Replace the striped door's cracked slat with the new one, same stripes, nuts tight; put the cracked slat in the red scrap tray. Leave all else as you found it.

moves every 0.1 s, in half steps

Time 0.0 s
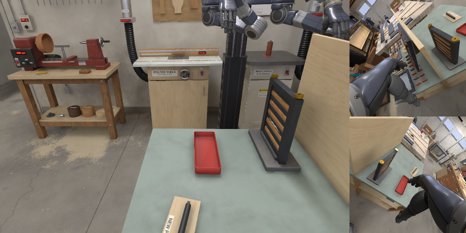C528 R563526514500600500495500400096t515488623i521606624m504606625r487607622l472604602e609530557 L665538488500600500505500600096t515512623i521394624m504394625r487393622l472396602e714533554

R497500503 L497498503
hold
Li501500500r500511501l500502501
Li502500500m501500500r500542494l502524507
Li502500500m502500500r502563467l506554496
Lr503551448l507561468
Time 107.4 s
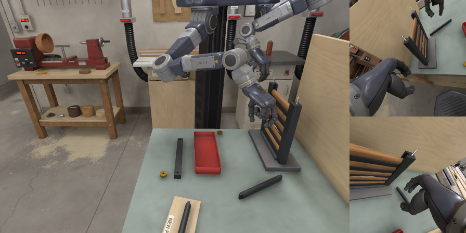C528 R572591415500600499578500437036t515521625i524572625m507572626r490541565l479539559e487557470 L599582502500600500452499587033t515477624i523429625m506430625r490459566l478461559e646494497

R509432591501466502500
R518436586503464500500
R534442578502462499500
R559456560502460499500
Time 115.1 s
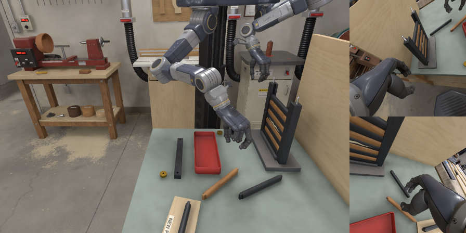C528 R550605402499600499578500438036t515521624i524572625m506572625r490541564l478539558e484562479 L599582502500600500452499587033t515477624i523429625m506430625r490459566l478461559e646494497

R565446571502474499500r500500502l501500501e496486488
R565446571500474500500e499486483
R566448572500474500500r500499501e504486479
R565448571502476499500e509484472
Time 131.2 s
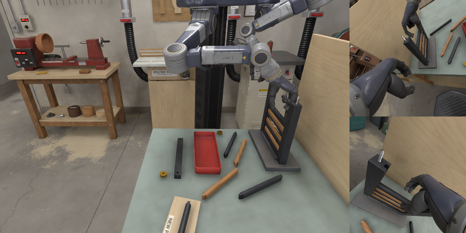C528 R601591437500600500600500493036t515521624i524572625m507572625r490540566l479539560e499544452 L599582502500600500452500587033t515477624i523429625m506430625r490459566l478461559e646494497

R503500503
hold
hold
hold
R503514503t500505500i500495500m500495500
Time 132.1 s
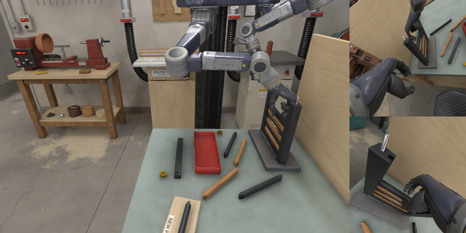C528 R601599437500600501600500493022t515528624i524565625m507565625r490540566l479539560e500548454 L599582502500600500452500587033t515477624i523429625m506430625r490459566l478461559e646494497

Rt500504500i500495500m500495500
Rt500504500i500495500m500495500
Rt500504500i500495500m500495500
Rt500500499i500495500m500495500
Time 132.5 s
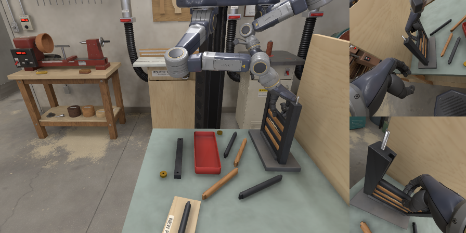C528 R601599437500600500600500493015t515531625i524561626m507561626r490540566l479539560e500548454 L599582502500600500452500587033t515477624i523429625m506430625r490459566l478461559e646494497

Rt500504499i499499499m500498499
Rt501513496i499496498m499496497r500500498l500500498
Rt502521494i498494497m499493496r500500497
Rt502521493i498491497m499491496l501500497
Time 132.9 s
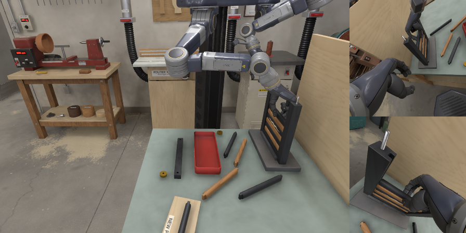C528 R601599437500600500600500493012t515532624i523560625m506560625r490540564l479539558e500548454 L599582502500600500452500587033t515477624i523429625m506430625r490459566l478461559e646494497

Rr500500497
Rr500500497l501500497
Rr500500497
R501498504r500500497l500500498
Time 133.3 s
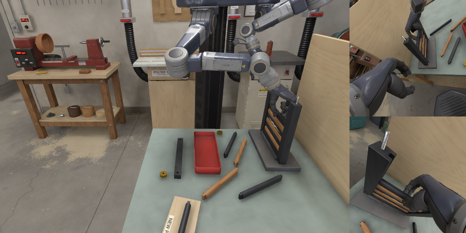C528 R601599437500600500600500493012t515533624i523559625m506560625r490540561l480539555e500548454 L599582502500600500452500587033t515477624i523429625m506430625r490459566l478461559e646494497

Rr500500497l500500498
hold
Rr500501498l500501498
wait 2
R501476502i499491497r499501499l500501499
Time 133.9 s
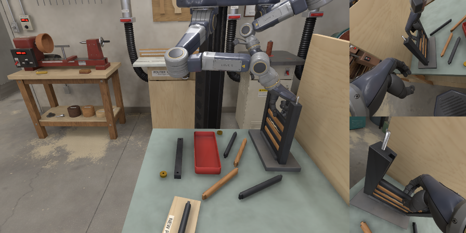C528 R601599437500600500600500493012t515533624i523559625m506560625r491541558l479540552e500548454 L599582502500600500452500587033t515477624i523429625m506430625r490459566l478461559e646494497

R503452503e500472487
R501424504e501456482
R501402504r500501499l500501499e501450479
R501390504e505446478
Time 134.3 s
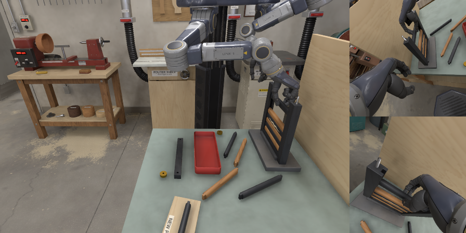C528 R601584437500600500600500493012t515533624i523559625m506560625r490542557l478541551e500540451 L599582502500600500451499587033t515477624i523429625m506430625r490459566l478461559e646494497

R500390503e506444479
R496400501500502500500e502450486
R489418496500504500500e497458493
R474452487500510500500
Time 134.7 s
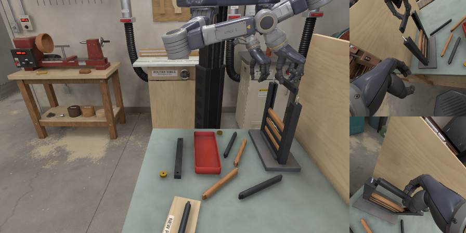C528 R600563436500600500600500491012t515533624i524559625m506560625r490542556l478542551e499529448 L600582502500600500451500587033t515477624i523429625m506430625r490459566l478461559e646494497

R458486480500516500500
R441518471500522500500
R427544464500526500500e440524543
R419556460500528500500
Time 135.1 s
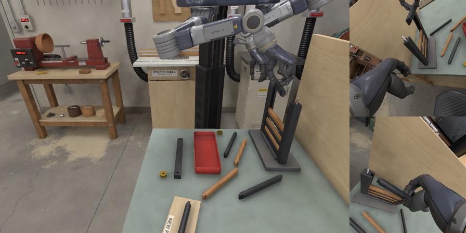C528 R588566430500600500597500476012t515533624i524559625m506560625r490542556l478542551e489531454 L599582502500600500452499587033t515477624i523429625m506430625r490459566l478461559e646494497

R416558460498528501500
R418558458498530501500
R418558458501530502500e459528554
R418556458501530502500e465524552
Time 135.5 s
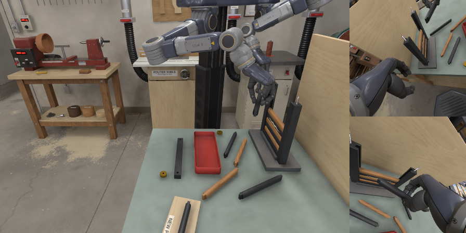C528 R569579420500600500589500455012t515533624i524559625m506560625r490542556l478542551e478539467 L599582502500600500452500587033t515477624i523429625m506430625r490459566l478461559e646494497

R418556458498530501500e472528551
R418558458498530501500e476526547
R418558458498530501500
R416556460498530501500
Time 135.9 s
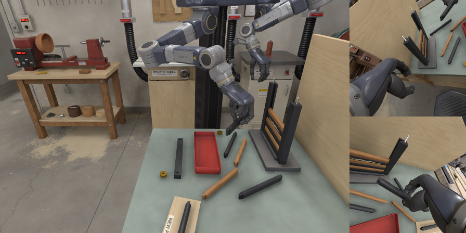C528 R553590411500600500578500438012t515533624i524559625m506560625r490542556l478542551e473545477 L599582502500600500451500587033t515477624i523429625m506430625r490459566l478461559e646494497

R416556460500528500500
R418556458500528500500e497522525
R418556458498530501500e499518518
R418556458498530501500e504518515
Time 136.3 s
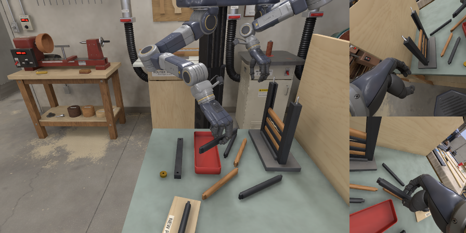C528 R533605400500600501561501420012t515533624i524559625m506560625r490542556l478542551e472550484 L599582502500600500452500587033t515477624i523429625m506430625r490459566l478461559e647494497

R418556458500530500500e508520509
R418556458500530500500e511520501
R419556460498530501500e513520497
R426560462498528501500e518518491
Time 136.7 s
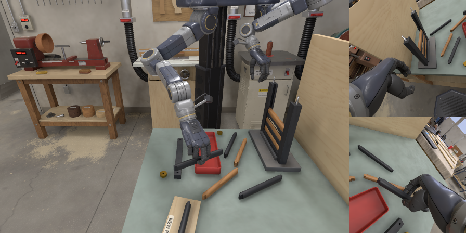C528 R514618391500600501541501409012t515533624i524559625m506560625r490542556l478542551e474554485 L599582502500600500452500587033t515477624i523429625m506430625r490459566l478461559e646494497

R435566467498524501500t501519494r500501499e521520485
R457570478498516501500e526524484
R476572489498510501500e527526486
R492560496
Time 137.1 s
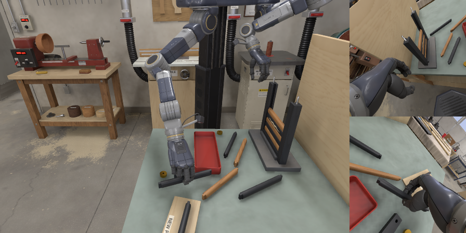C528 R504634385500600501528501404012t514533624i524559625m506560625r490543556l478542550e479559482 L599582502500600500452500587033t515477624i523429625m506430625r490459566l478461559e647494497

R498544501
R500520503
hold
hold
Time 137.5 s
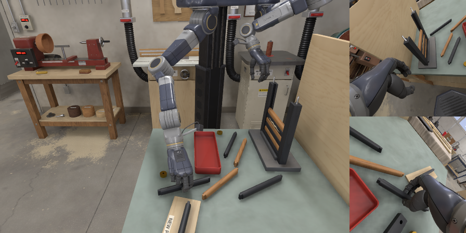C528 R503640385500600500528501404012t514533624i524559625m506560625r490543555l478542550e482562481 L599582502500600500452500587033t515477624i523429625m506430625r490459566l478461559e647494497

R501498502
Rt501514496i499493498m500493497
Rt500505499i500498499m500497499
R501496502t500499500i500501500m500501500
Rt500498500i500502500m500502500
